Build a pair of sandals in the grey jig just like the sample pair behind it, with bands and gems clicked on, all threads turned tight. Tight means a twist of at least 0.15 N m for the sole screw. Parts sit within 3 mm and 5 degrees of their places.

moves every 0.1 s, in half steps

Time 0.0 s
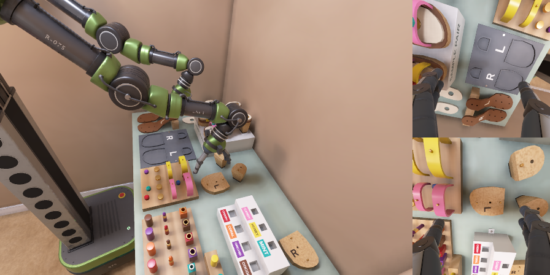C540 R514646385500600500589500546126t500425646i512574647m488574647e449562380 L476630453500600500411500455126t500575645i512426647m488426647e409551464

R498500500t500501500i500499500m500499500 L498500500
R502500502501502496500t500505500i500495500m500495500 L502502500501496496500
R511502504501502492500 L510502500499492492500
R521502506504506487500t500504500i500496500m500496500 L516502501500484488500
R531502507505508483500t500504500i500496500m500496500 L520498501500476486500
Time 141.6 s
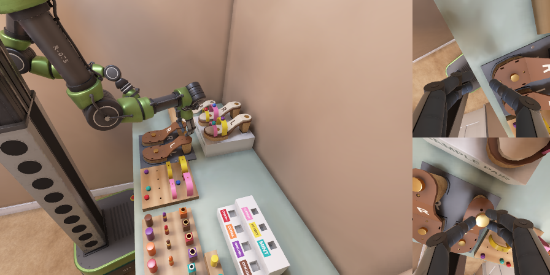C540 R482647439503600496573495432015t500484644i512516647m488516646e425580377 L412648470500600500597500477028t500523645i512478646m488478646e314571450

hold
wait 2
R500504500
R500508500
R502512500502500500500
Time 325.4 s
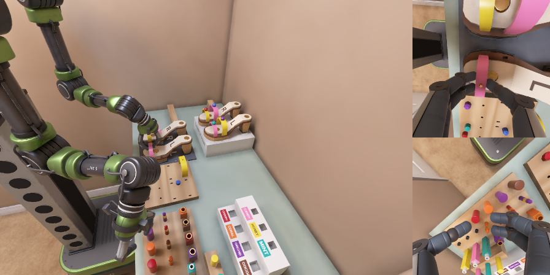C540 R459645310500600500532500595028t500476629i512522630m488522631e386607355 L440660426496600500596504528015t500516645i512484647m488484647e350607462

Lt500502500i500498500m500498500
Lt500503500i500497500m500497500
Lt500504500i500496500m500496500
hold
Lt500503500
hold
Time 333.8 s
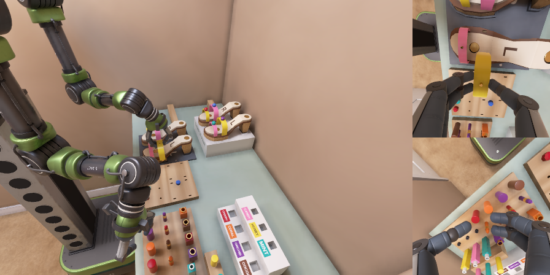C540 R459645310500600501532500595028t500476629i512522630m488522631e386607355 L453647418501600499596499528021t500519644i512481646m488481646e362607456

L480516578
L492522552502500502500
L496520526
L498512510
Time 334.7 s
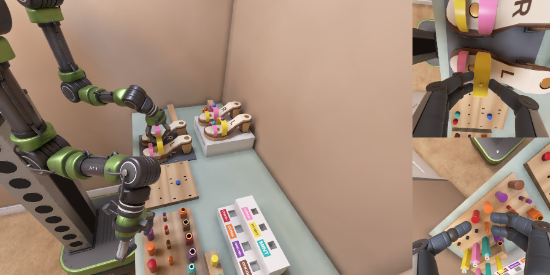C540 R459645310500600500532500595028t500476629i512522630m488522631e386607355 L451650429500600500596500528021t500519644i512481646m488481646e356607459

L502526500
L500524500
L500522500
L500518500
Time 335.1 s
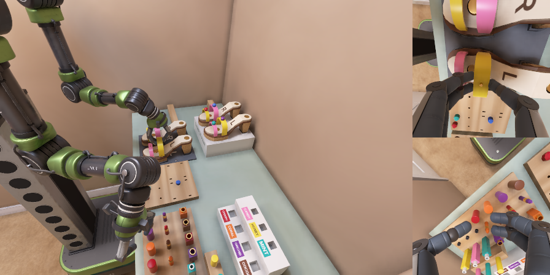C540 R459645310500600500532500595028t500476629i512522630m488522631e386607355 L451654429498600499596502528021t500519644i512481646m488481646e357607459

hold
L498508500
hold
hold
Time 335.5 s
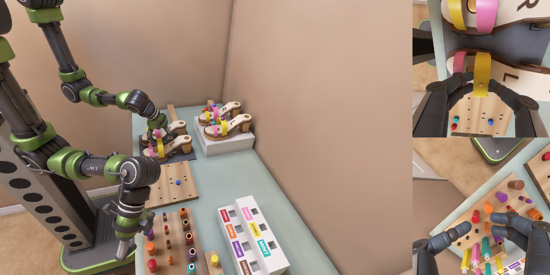C540 R459645310500600500532500595028t500476629i512522630m488522631e386607355 L451655429498600499596502528021t500519644i512481646m488481646e356607459

hold
Lt500489497i500510497m500510497
Lt500496499i500503499m500504499
Lt500501500i500499500m500499500
Lt500502500i500498500m500498500
Lt500503500i500497500m500497500
Li500497500m500497500
hold
Lt500502500i500498500m500497500
Li500498500
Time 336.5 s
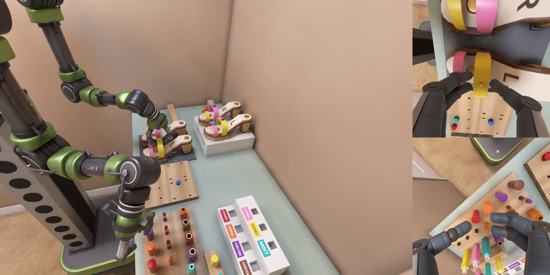C540 R459645310500600500532500595028t500476629i512522630m488522631e386607355 L451655429498600499596502528031t500524645i512476646m488476647e356607459

L500494500t500502501
L498486502
L498480502500500498500
L496482502500500496500t500501500
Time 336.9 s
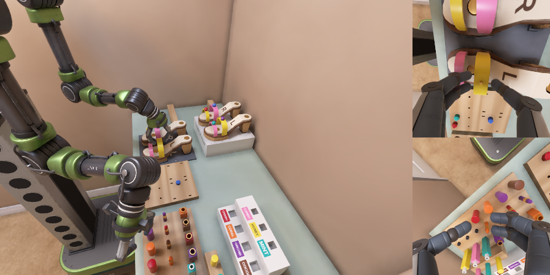C540 R459645310500600500532500595028t500476629i512522630m488522631e386607355 L451653429499600499596501528033t500526646i512475647m488475647e356607459

L496488500
hold
hold
Lt500496500i500504500m500505500
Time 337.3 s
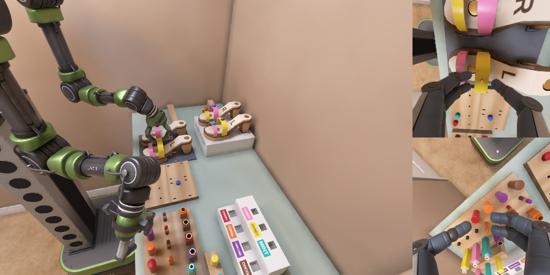C540 R459645310500600500532500595028t500476629i512522630m488522631e386607355 L451652429500600499596500528034t500526645i512475647m488475647e356607459

Lt500495500i500505500
Lt500495500i500505500m500505500
Lt500495500i500505500m500506500
Lt500495500i500505500m500505500
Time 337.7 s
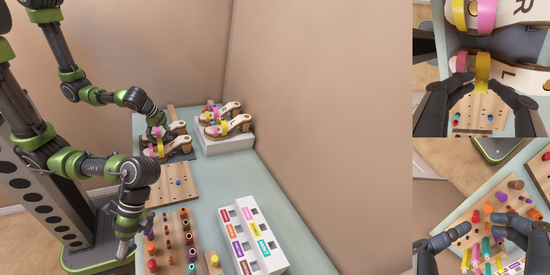C540 R459645310500600500532500595028t500476629i512522630m488522631e386607355 L451652429500600499596500528021t500520645i512481647m488482647e356607459

Lt500495500i500505500m500506500
Lt500495500i500505500m500506500
Lt500495500i500505500m500506500
Lt500495500i500505500
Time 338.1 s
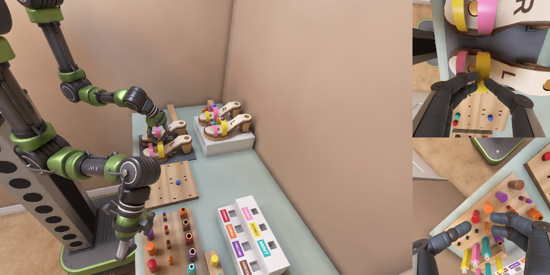C540 R459645310500600500532500595028t500476629i512522630m488522631e386607355 L451652429500600499596500528010t500514645i512487647m488487647e356607459

Lt500492496i500506497m500508496
Lt500486493i500511495m500513494
Lt500490495i500508496m500510495
L502502502i500505498
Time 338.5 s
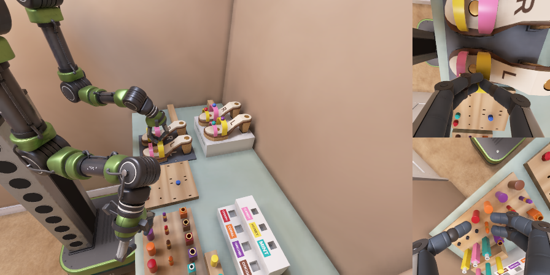C540 R459645310500600500532500595028t500476629i512522630m488522631e386607355 L450652429500600499596500527000t500505641i512495643m488488647e356607459

L502508502t500496498m500511495
L500514502t500495498i500502499
L500520502i500503499m500513495
L500524502t500494497m500513494
L500528502i500504498m500514494
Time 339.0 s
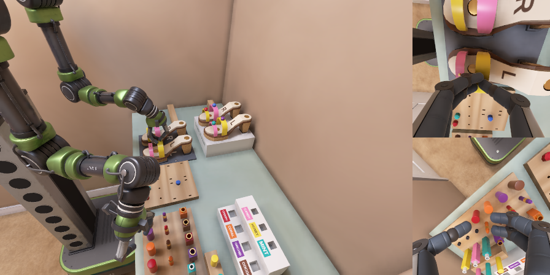C540 R459645310500600500532500595028t500476629i512522630m488522631e386607355 L451652429500600499596500527000t500504641i512495643m488487647e356607459

L498530502t500494497i500504498m500516493
L498530502t500494497i500505498
Lt500493497i500505498m500518493
hold
Lt500492496i500506497m500519493
Lt500491496
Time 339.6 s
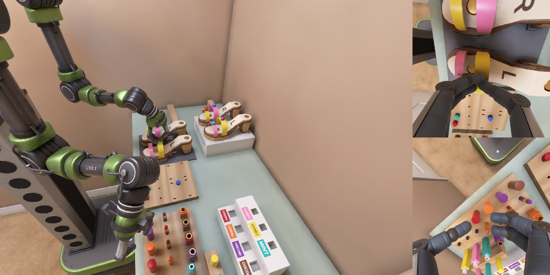C540 R459645310500600501532500595028t500476629i512522630m488522631e385607355 L451653429500600499596500527000t500503639i512497642m488486646e356607459

Li500506497m500520493
L498524502t500492497i500504498m500518493
L498516502t500501501i500497501m500510497
L498510502t500511505i500489504m500501500
L498506502t500515506i500487504m500497501
L498502502t500517507m500496501
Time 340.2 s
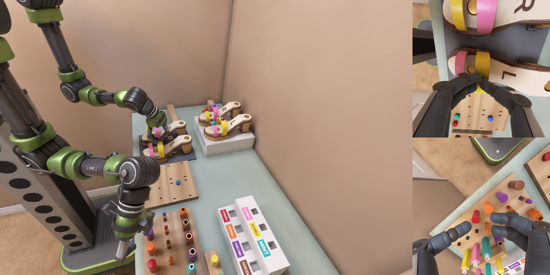C540 R459645310500600501532500595028t500476629i512522630m488522631e386607355 L451653429500600499596500527005t500510643i512491644m488485646e356607459

Lt500512504i500490503m500496501
L496496500i500491502
L496484498502498500500t500501500i500491503m500499500
L496478490502488498500t500498499i500492502
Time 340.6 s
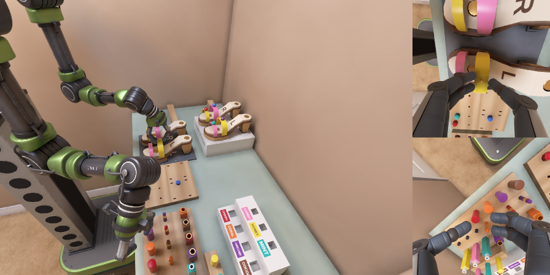C540 R459645310500600500532500595028t500476629i512522630m488522631e386607355 L451652429500600500596500528022t500521646i512481647m488482647e356607459

L498480480500470498500i500499500m500501500
L500490466500454498500i500503500
L506498452498440498500t500499500i500503499
L514504436494428494500t500504500i500498500m500496500
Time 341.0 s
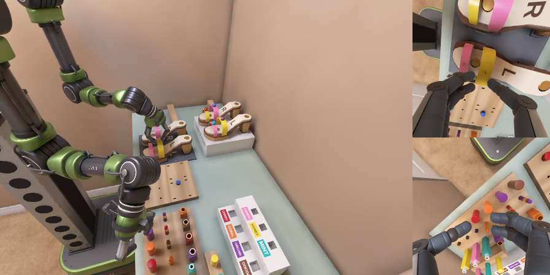C540 R459645310500600500532500595028t500476629i512522630m488522631e386607355 L451649424501600500588499547020t500519645i512481647m488483647e360607457

L522508416490416492500
L529512402486404490500i500497500m500496500
L533516392482398490500
L535520388478394490500
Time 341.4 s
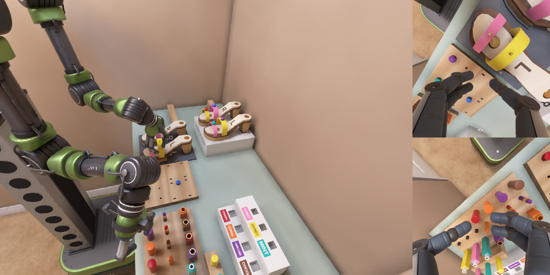C540 R459645310500600500532500595028t500476629i512522630m488522631e386607355 L455651410507600495556501583028t500523646i512478647m488478647e371605448

L535524390472394492500
L533526392468394494500
L531526396464394496500
L527526400464394500500
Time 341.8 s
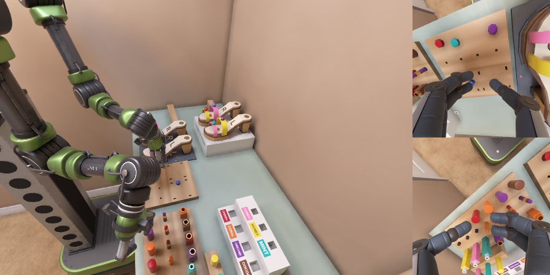C540 R459645310500600500532500595028t500476629i512522630m488522631e386607355 L461654392517597485501515599028t500523646i512478647m488478647e384599436

L522524406462394502500
L514522416466394508500
L504518428470394512500
L494516440476394518500
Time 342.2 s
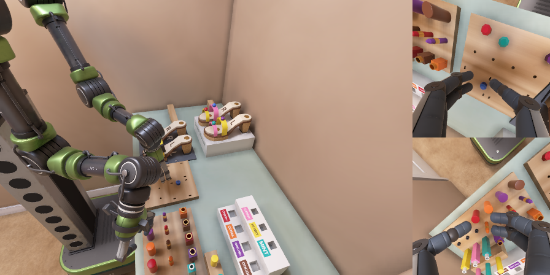C540 R459645310500600500532500595028t500476629i512522630m488522631e386607355 L464658377525595479446531578028t500523646i512478647m488478647e393593429

L482514450482394524500
L472512456486394528500
L466512460490394532500
L464510464494402530500
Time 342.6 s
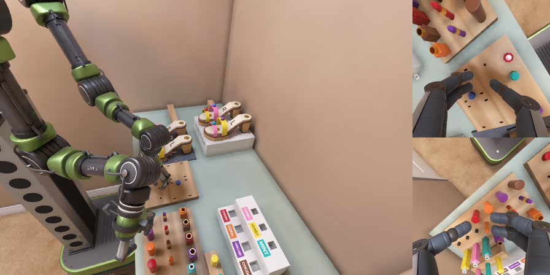C540 R459645310499600500532500595028t500476629i512522630m488522631e386607355 L460660369522596485409526532028t500523646i512478647m488478647e397590425

L466508470498414528500
L462506480502428526500
L452504492508444528500
L450506496510452528500
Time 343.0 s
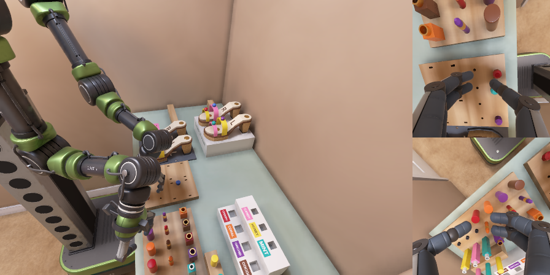C540 R459645310499600501532500595028t500476629i512522630m488522631e386607355 L454661365512599494401511490028t500523646i512478647m488478647e399588424

L456508492508454524500
L468512488506456518500
L478518488504466510500
L486518492502478506500
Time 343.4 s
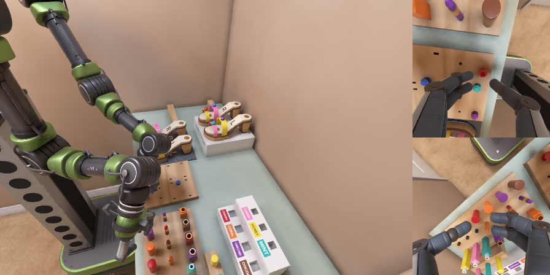C540 R459645310499600501532500595028t500476629i512522630m488522631e386607355 L448663364501600500406501467028t500523646i512478647m488478647e399588423

L492514496
hold
hold
hold
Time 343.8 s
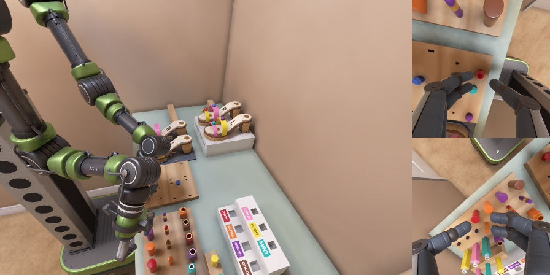C540 R459645310499600501532500595028t500476629i512522630m488522631e386607355 L447664363500600500407500462028t500523646i512478647m488478647e399588423

L500512502
L500524502
L500538502
L498544502
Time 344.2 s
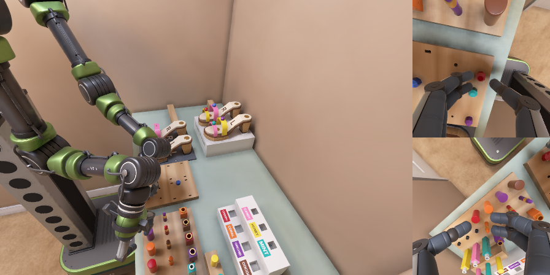C540 R459645310500600500532500595028t500476629i512522630m488522631e386607355 L448668363500600500407500462028t500523646i512478647m488478647e400587422

L498542502
L498532502
hold
L498510500
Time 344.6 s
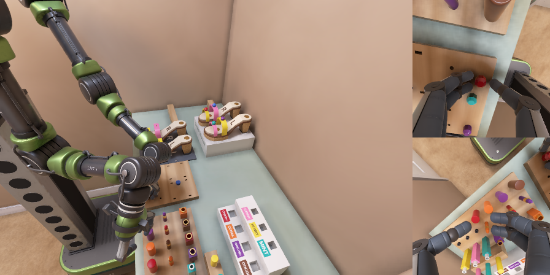C540 R459645310499600501532500595028t500476629i512522630m488522631e386607355 L448672363500600500407500462028t500523646i512478647m488478647e402585421

hold
Lt500496500i500504500m500504500
Lt500491500i500508500m500508500
Lt500496499i500503499m500503499
Lt500494497i500505498m500505498
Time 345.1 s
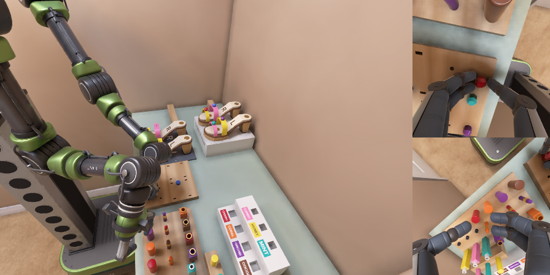C540 R459645310500600501532500595028t500476629i512522630m488522631e386607355 L448672363501600500407501462019t500519646i512483646m488483646e402585421

Lt500492496i500505498m500505498
hold
Lt500494498
Lt500494498
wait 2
L500482504
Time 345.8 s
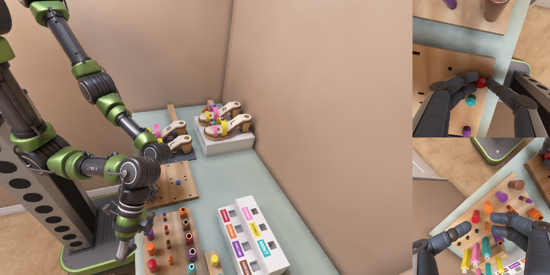C540 R459645310500600501532500595028t500476629i512522630m488522631e386607355 L447673363500600500407500462014t500517644i512487645m488486645e402584421

L500460504
L498426512498494500500i500503499m500503499
L494402522500486500500m500504499
L488392550500472500500
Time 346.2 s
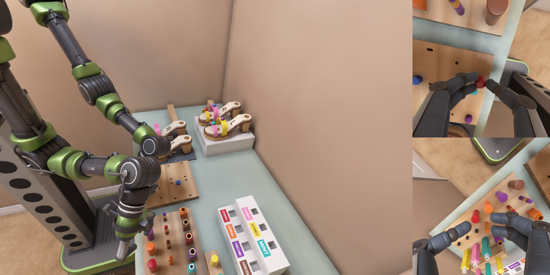C540 R459645310499600501532500595028t500476629i512522630m488522631e386607355 L448664364500600499408500460013t500516644i512486645m488485645e398589425

L482394578500456500500
L477418610500440500500m500505499
L473444630500426502500
L471472644500418502500
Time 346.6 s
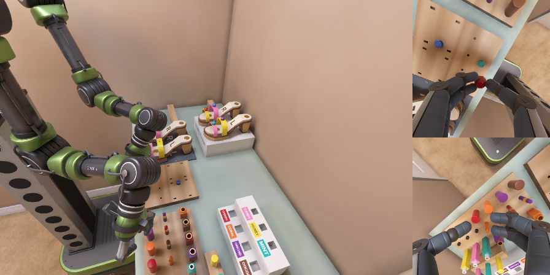C540 R459645310499600501532500595028t500476629i512522630m488522631e386607355 L445649379501600499423500436013t500516644i512486645m488486646e387599438

L469488648500414502500
L469498650500414500500
L469502648500414500500
L471502648500414500500
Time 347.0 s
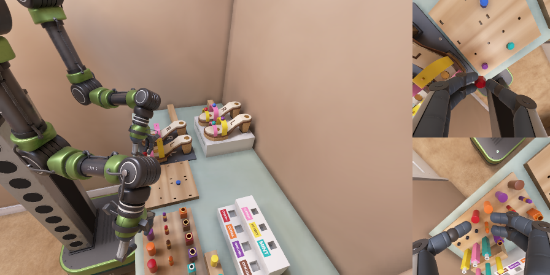C540 R459645310499600501532500595028t500476629i512522630m488522631e386607355 L441647402500600499461499408013t500516644i512486645m488486646e369606453

L471502648502414502500
L471502648502414500500
L471504648502414500500
L471504648502414500500
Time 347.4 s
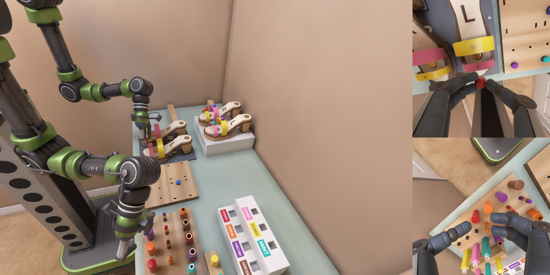C540 R459645310500600501532500595028t500476629i512522630m488522631e386607355 L436647426500600499508499400013t500516644i512486645m488486646e351607460

L471506646502414500500
L473508638502420500500
L477512622502428500500
L482518592502446500500
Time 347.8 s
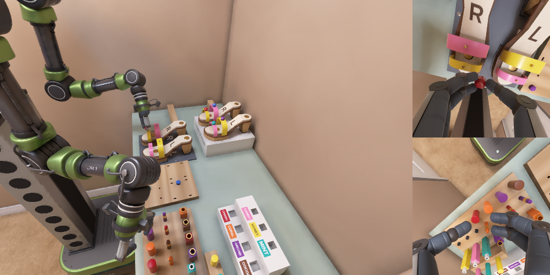C540 R459645310500600501532500595028t500476629i512522630m488522631e386607355 L432648449500600499551499414013t500516644i512486645m488486646e338605458

L488520560502466500500
L494518532502482500500
hold
hold
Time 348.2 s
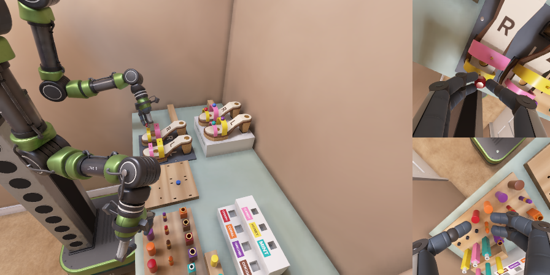C540 R459645310500600500532500595028t500476629i512522630m488522631e386607355 L431650456500600499564499423013t500516644i512486645m488486646e335605456

Lt500496499m500506497
hold
hold
L500510500504502508500
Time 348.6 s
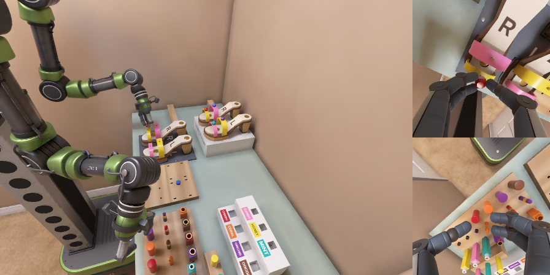C540 R459645310500600500532500595028t500476629i512522630m488522631e386607355 L430651456500600500564500423013t500516644i512487645m488486645e335605456

L500520500508504514500
L502528500508504514500t500495499m500504499
L500532498506504510500
L500528500
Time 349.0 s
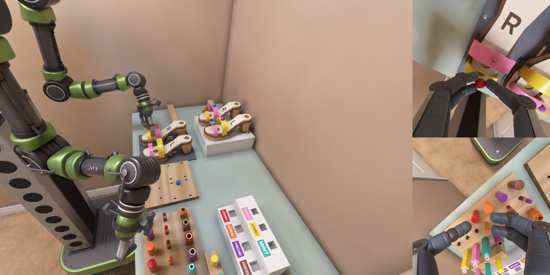C540 R459645310500600500532500595028t500476629i512522630m488522631e386607355 L431654456494600503562507422013t500516644i512487645m488486645e338605457

L498524500
L498516500
Li500504499m500506498
hold
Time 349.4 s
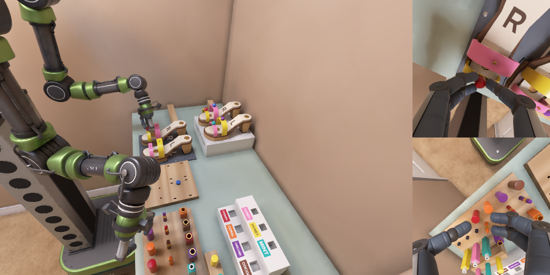C540 R459645310500600500532500595028t500476629i512522630m488522631e386607355 L431657456493600504562507422013t500516644i512487645m488486645e338605457

hold
Lt500496499i500503500m500504499
Lt500499500i500501500m500501500
Lt500501500i500499500m500499500
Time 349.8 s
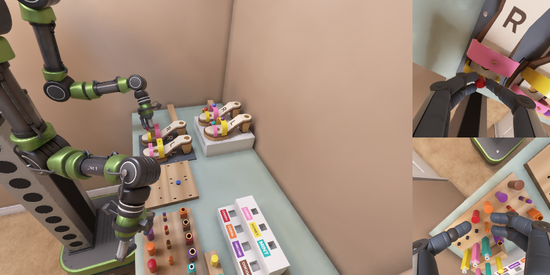C540 R459645310500600500532500595028t500476629i512522630m488522631e386607355 L431657456493600504562507422013t500516645i512487646m488486646e338605457

Lt500502500i500498500m500498500
Lt500503500i500497500m500498500
hold
hold
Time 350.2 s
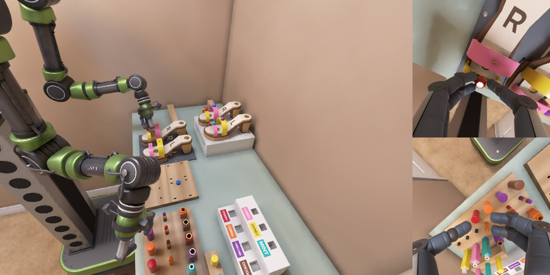C540 R459645310500600500532500595028t500476629i512522630m488522631e386607355 L431657456493600504562507422018t500518645i512484646m488483646e338605457

hold
Lt500501500
L500492500498500496500
L498482500496500492500t500501500
L498478500494500490500i500499500m500498500
L496480500494500488500t500501500i500498500
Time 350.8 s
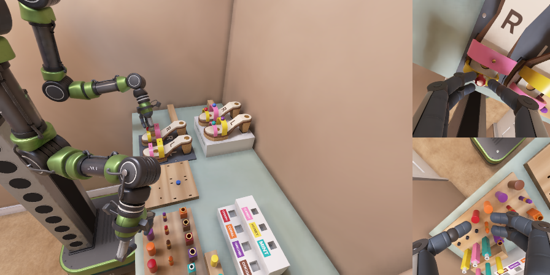C540 R459645310500600500532500595028t500476629i512522630m488522631e386607355 L430655456496600502562504422020t500520645i512483646m488483646e337605457

L498486498t500501501i500497501m500497501
Lt500501501
hold
Lt500496500i500504500m500504500
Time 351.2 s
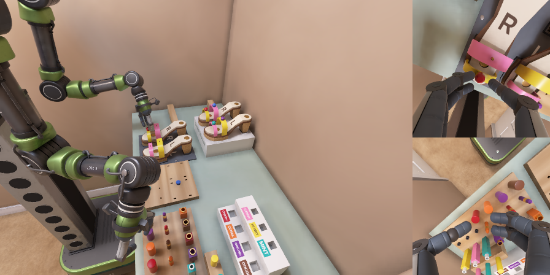C540 R459645310500600500532500595028t500476629i512522630m488522631e386607355 L430653456500600500562500422024t500521645i512481647m488480647e335605456

Lt500495500i500505500m500505500
Lt500495500i500505500m500505500
Lt500495500i500505500m500505500
Lt500495499i500504499m500504499
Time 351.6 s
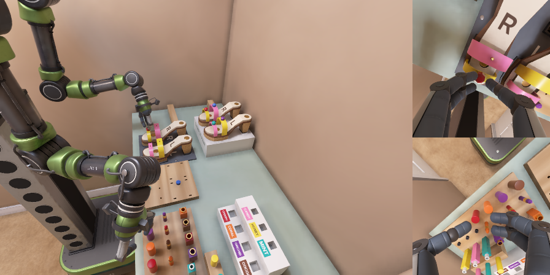C540 R459645310500600500532500595028t500476629i512522630m488522631e386607355 L430653456500600500562500422012t500515645i512486647m488486647e335605456

Lt500484493i500513495m500513495
Lt500495498i500504499m500504499
L498508500t500490495i500509497m500509497
L498516500t500507504i500495503m500495503
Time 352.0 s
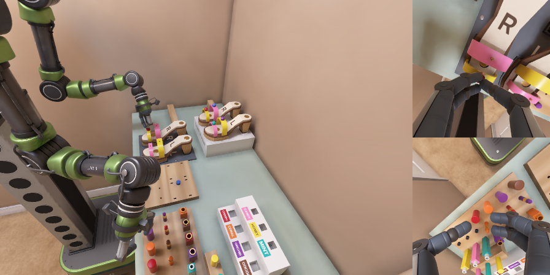C540 R459645310500600500532500595028t500476629i512522630m488522631e386607355 L430653456500600500562500422000t500505642i512494644m488494644e335605456

L498522500m500495502
L500522502i500494502
L498526502i500494502m500494502
L498526502i500493503m500493503
